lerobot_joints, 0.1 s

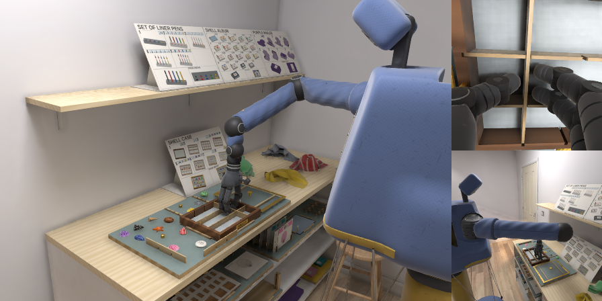R joints 90 38 -110 114 -67 -7 81, 650 -141 50, 0 8 -100, 11 99 8, 15, tips 0 -19 177, 15 18 178, -15 18 178. Torso joints 775. Base. Camera -80 1105 772, 50 -81 -30, -85 -53 3
{"j1.pos": 90.1, "j2.pos": 38.0, "j3.pos": -110.0, "j4.pos": 114.4, "j5.pos": -67.4, "j6.pos": -7.2, "j7.pos": 80.7, "grip.pos": 10, "thumb_x.pos": 0.0, "thumb_y.pos": -19.5, "thumb_z.pos": 176.8, "index_x.pos": 15.2, "index_y.pos": 18.3, "index_z.pos": 178.3, "middle_x.pos": -15.2, "middle_y.pos": 18.1, "middle_z.pos": 178.2, "t1.pos": 774.6, "forward.pos": 0.0, "left.pos": 0.0, "turn_left.pos": 0.0}

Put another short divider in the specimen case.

{"j1.pos": 90.6, "j2.pos": 38.1, "j3.pos": -109.7, "j4.pos": 114.8, "j5.pos": -67.9, "j6.pos": -6.8, "j7.pos": 81.0, "grip.pos": 9, "thumb_x.pos": 0.0, "thumb_y.pos": -18.5, "thumb_z.pos": 176.8, "index_x.pos": 15.2, "index_y.pos": 17.3, "index_z.pos": 178.3, "middle_x.pos": -15.2, "middle_y.pos": 18.6, "middle_z.pos": 178.2, "t1.pos": 774.7, "forward.pos": 0.0, "left.pos": 0.0, "turn_left.pos": 0.0}
